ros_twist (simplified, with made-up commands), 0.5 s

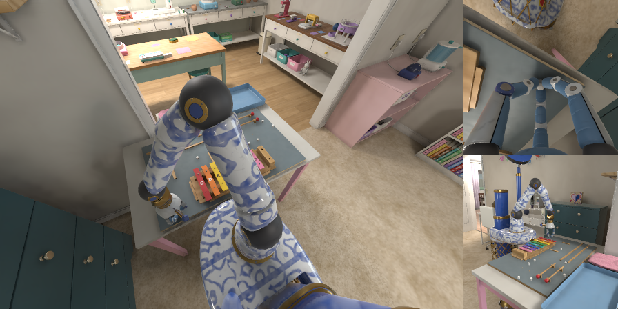R 291 235 32, 0 0 -100, 1 100 0, 8, tips 0 -12 146, 10 6 146, -11 6 146. Base. Camera 6 117 720, 53 -27 -80, -46 -89 0

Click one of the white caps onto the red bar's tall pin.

twist: {linear: {x: 0.003, y: -0.003, z: 0.052}, angular: {x: 0.00, y: 0.00, z: 0.00}}
gripper: {position: 0.000}
thumb: {thumb_x: 0.000, thumb_y: 0.000, thumb_z: 0.000}
index: {index_x: 0.000, index_y: 0.000, index_z: 0.000}
middle: {middle_x: 0.000, middle_y: 0.000, middle_z: 0.000}
cmd_vel: {linear: {x: 0.000, y: 0.000}, angular: {z: 0.000}}
